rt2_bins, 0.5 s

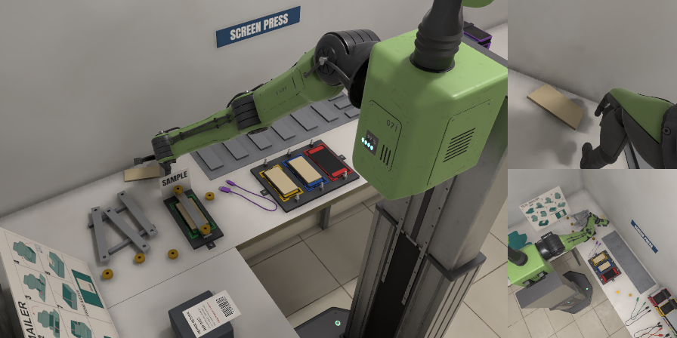R 306 -660 23, -3 -4 -100, -33 -94 5, 36, tips 15 12 112, 15 81 113, 6 43 74, -10 40 66. Base. Camera 642 449 1128, -36 -62 -70, -86 51 -1

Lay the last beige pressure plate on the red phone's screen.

0 144 113 144 121 117 125 160 128 128 128 128 128 128 128 128 128 128 128 128 128 128 128
